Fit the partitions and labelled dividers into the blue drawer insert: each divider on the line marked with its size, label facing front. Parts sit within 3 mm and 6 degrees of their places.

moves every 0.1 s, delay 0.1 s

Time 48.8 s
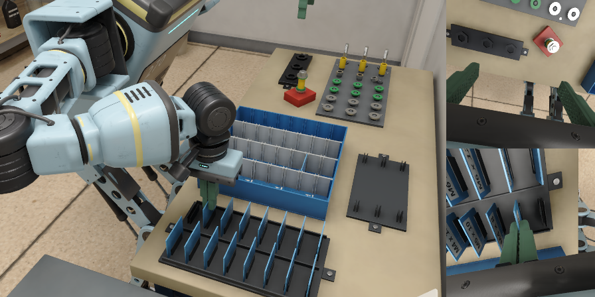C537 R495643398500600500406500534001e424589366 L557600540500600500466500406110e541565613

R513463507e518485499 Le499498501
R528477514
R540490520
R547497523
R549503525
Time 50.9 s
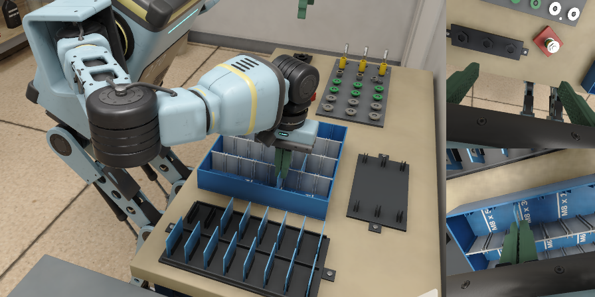C537 R531645417501600500406500534001e466586374 L557600540500600500466500406110e541565613

R500512500
R500507500
hold
hold
R500501500500500500519
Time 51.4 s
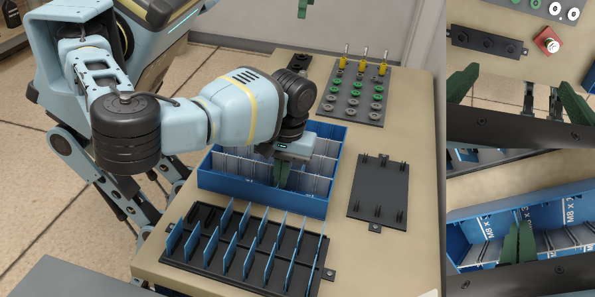C537 R531650417501600500406501534001e466587374 L557600540500600500466500406110e541565613

hold
hold
hold
R500495500
R500488500
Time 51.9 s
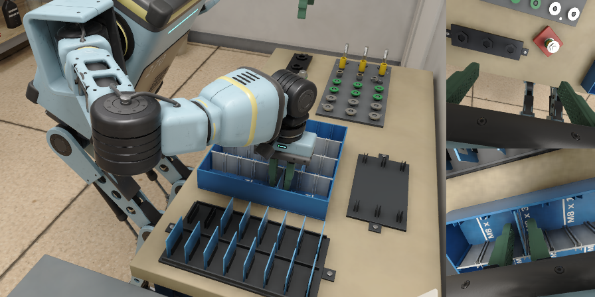C537 R531650417501600500406500534020e466587374 L557600540500600500466500406110e541565613

R498480498
R495474496e492486497
R488477491
R477487483
R468495475
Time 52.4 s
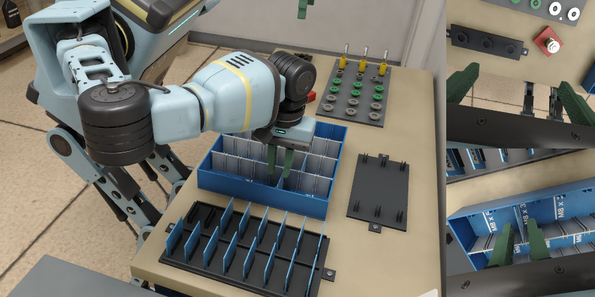C537 R527639414501600500406501534020e459583371 L557600540500600500466500406110e541565612

R464499472
R463503472
R464509472500501501500
R469511476
R478507483
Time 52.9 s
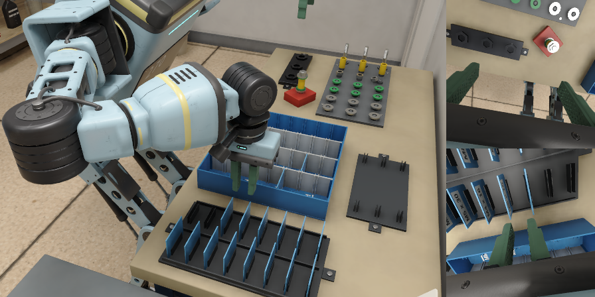C537 R508641399501600500406500535020e435587366 L557600540500600500466500406110e541565613

R488503491e486499500
R496501496
hold
R500501500
hold
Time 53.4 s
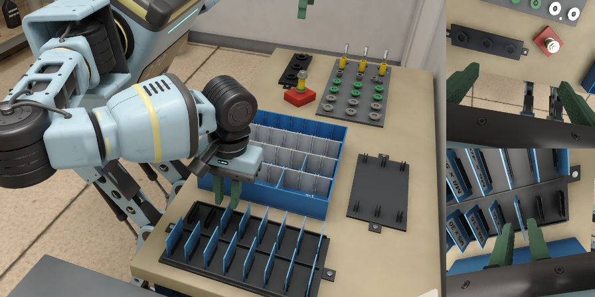C537 R503642395500600500406500535020e431587366 L557600540500600500466500406110e541565613

R500503500
R500510500
R500515500500499500500
R500515500
R500512500500500500500
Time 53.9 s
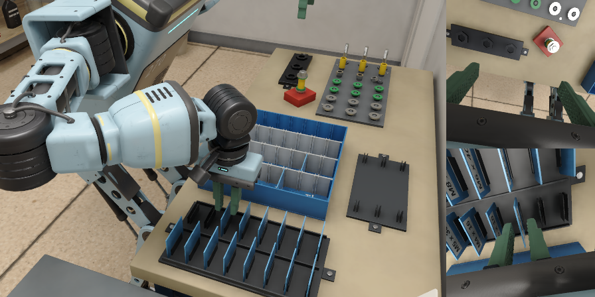C537 R503647395500600500406500534020e431588366 L557600540500600500466500406110e541565613

R500507500
R500504500
hold
hold
R500499500500500500480
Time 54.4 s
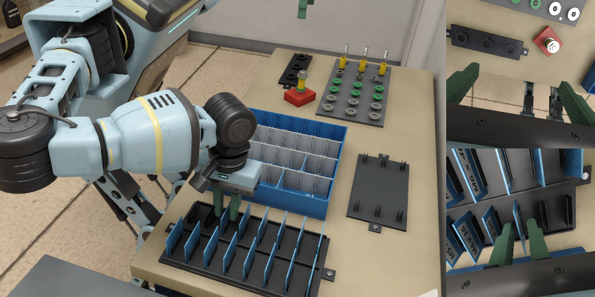C537 R503650395500600500406500535020e431589366 L557600540500600500466500406110e541565613

hold
hold
hold
R500499500
R500491500
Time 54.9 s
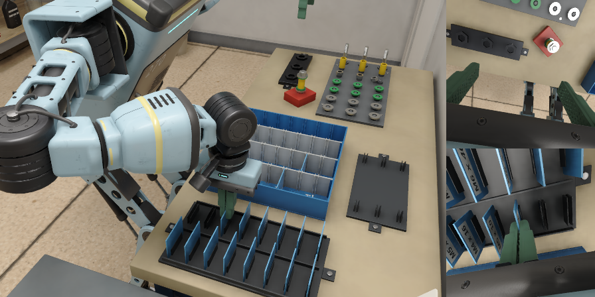C537 R503649395500600500406500535001e431589366 L557600540500600500466500406110e541565613

R500481500
R501468502
R502460506
R505468518
R509481531e523488502 Le500500500
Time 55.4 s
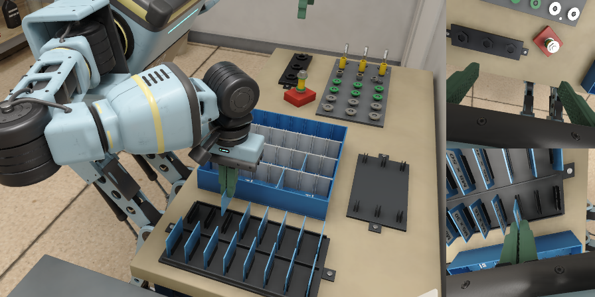C537 R504634398500600500406500535001e434585366 L557600540500600500466500406110e541565613

R512492542e533487504
R514497548
R514500550
R514500550
R514500550500500499500
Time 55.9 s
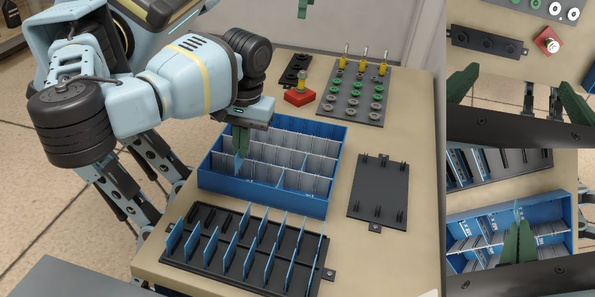C537 R511631424500600500406500535001e456580370 L557600540500600500466500406110e541565613

R515500549e546491519
R515500549e545490522
R514500550e545490527
R514501550
R514501549
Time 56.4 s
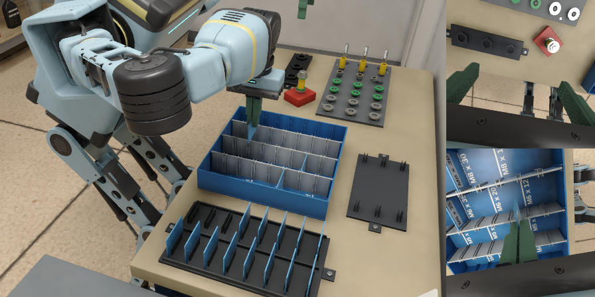C537 R519632452500600500406500535001e481575384 L557600540500600500466500406110e541565613

R514504549
R513508547500500499500
R510508537e526499530
R507505524
R504502511
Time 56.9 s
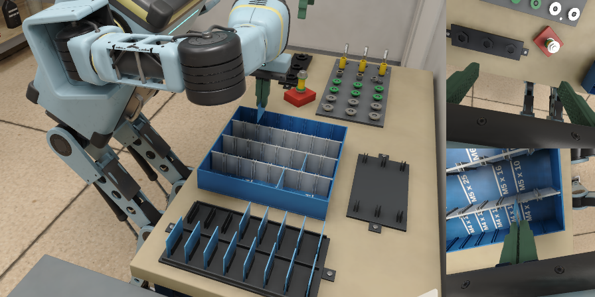C537 R524635474501600500406501535001e498575401 L557600540500600500466500406110e541565612

R501500503
hold
hold
R500503499
R499507499
